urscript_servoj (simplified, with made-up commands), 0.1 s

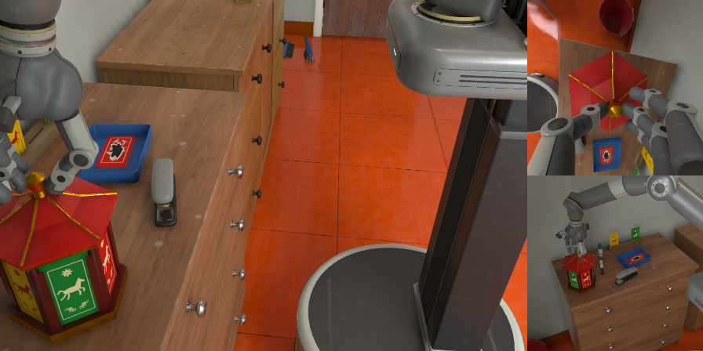R joints -38 50 3 64 -28 67 21, 645 451 219, 18 2 -98, 98 9 18, 19, tips 0 -23 175, 30 30 178, 0 20 181, -30 30 178. Torso joints 814. Base. Camera 322 956 610, 6 -81 -59, -100 -8 1
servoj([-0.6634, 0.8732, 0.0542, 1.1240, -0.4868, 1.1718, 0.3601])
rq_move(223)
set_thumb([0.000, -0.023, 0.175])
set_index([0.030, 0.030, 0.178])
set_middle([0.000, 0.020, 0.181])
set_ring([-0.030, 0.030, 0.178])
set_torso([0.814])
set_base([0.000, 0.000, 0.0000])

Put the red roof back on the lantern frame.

servoj([-0.6639, 0.8807, 0.0537, 1.1337, -0.4829, 1.1496, 0.3711])
rq_move(247)
set_thumb([0.000, -0.020, 0.174])
set_middle([0.000, 0.016, 0.179])
set_ring([-0.030, 0.031, 0.178])
